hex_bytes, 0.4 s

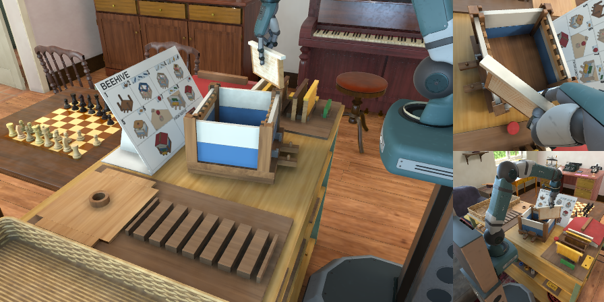R 165 300 1099, 57 80 18, -76 60 -24, 0, tips 21 77 98, 23 118 118, 5 40 64. Base. Camera 611, 0 53 85, 100 0 0

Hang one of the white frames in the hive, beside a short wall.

9998CF756800A27ADBFFF800800800800800800800800800800800800
